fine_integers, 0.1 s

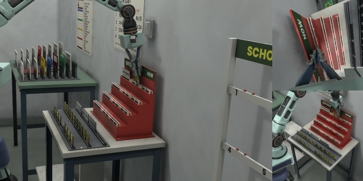R 672 151 250, 21 6 -98, -93 -28 -21, 3. Base. Camera 509 -1495 572, 10 97 -24, 99 -9 5
67240,15139,24974,-23814,17678,-2004,275,0,0,0

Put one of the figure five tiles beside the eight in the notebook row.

67274,15157,24327,-23804,17675,-2018,0,-3,3,0
